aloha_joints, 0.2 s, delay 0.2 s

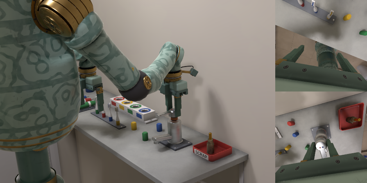R joints 36 2 -25 68 59 -123 75, 498 -132 126, 0 1 -100, -16 -99 -1, 36. L joints 38 37 -65 107 85 -111 96, 358 171 128, 0 0 -100, 0 -100 0, 110. Torso joints 533. Base. Camera -538 -1107 669, 63 71 -31, 73 -68 -7
[0.665, 0.650, -1.132, 1.873, 1.481, -1.940, 1.683, 1.00, 0.630, 0.028, -0.438, 1.190, 1.022, -2.151, 1.309, 0.33, 0.533, 0.000, 0.000, 0.000]

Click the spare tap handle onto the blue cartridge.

[0.666, 0.648, -1.132, 1.869, 1.482, -1.940, 1.681, 1.00, 0.635, 0.030, -0.452, 1.152, 0.999, -2.095, 1.275, 0.24, 0.533, 0.000, 0.000, 0.000]
